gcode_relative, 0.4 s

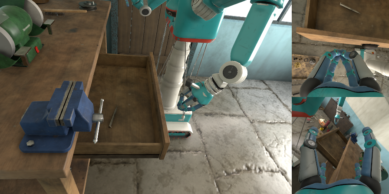R 379 -64 357, -23 96 -19, 97 23 0, 126, tips 0 -73 123, 72 0 123, 0 72 123, -72 0 123. L 167 654 151, 54 -11 -84, 65 -58 49, 1, tips 0 7 124, 6 0 125, 0 -7 124, -7 0 125. Camera 388 1107 609, -13 -73 -67, -99 7 12

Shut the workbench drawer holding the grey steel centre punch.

T2 G91 G1 X1.9 Y4.3 Z-79.9 A-3.6 B-0.2 C-15.8 S0.0
T2 M100 (index) 1.0 0.0 0.4
